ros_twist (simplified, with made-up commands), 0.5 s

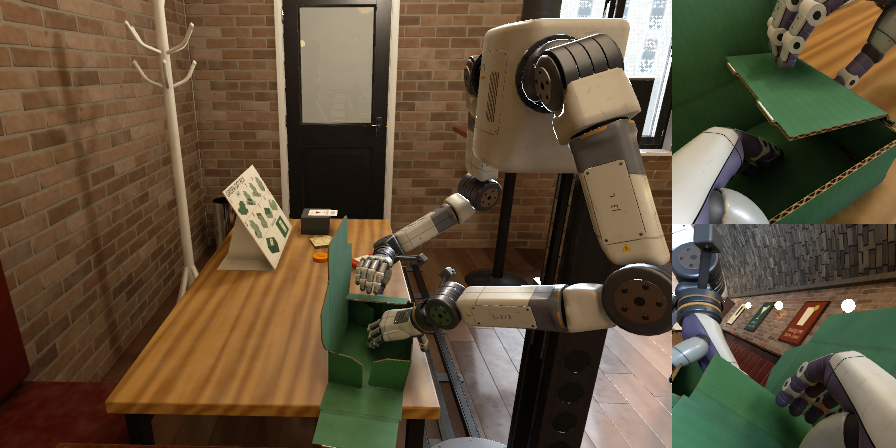R 342 -31 892, 24 77 -60, 16 57 80, 53, tips 15 12 124, 21 80 125, 4 80 125, -13 80 122, -28 83 109. L 290 60 821, -10 -39 -91, -94 35 -4, 96, tips 15 10 123, 21 -106 124, 4 -107 125, -13 -106 122, -29 -104 102. Base. Camera 416 941 1413, 2 -94 -33, -100 -2 0

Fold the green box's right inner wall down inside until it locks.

right_twist: {linear: {x: 0.000, y: 0.000, z: 0.000}, angular: {x: 0.00, y: 0.00, z: 0.00}}
right_gripper: {position: 0.038}
right_thumb: {thumb_x: 0.001, thumb_y: 0.003, thumb_z: -0.002}
right_index: {index_x: 0.000, index_y: 0.000, index_z: 0.000}
right_middle: {middle_x: 0.000, middle_y: 0.000, middle_z: 0.000}
right_ring: {ring_x: 0.000, ring_y: 0.000, ring_z: 0.000}
right_little: {little_x: 0.000, little_y: 0.000, little_z: 0.000}
left_twist: {linear: {x: 0.003, y: 0.012, z: 0.005}, angular: {x: 0.01, y: 0.08, z: -0.22}}
left_gripper: {position: 0.096}
left_thumb: {thumb_x: 0.001, thumb_y: -0.003, thumb_z: 0.001}
left_index: {index_x: 0.000, index_y: 0.000, index_z: 0.000}
left_middle: {middle_x: 0.000, middle_y: 0.000, middle_z: 0.000}
left_ring: {ring_x: 0.000, ring_y: 0.000, ring_z: 0.000}
left_little: {little_x: 0.000, little_y: 0.000, little_z: 0.000}
cmd_vel: {linear: {x: 0.000, y: 0.000}, angular: {z: 0.000}}
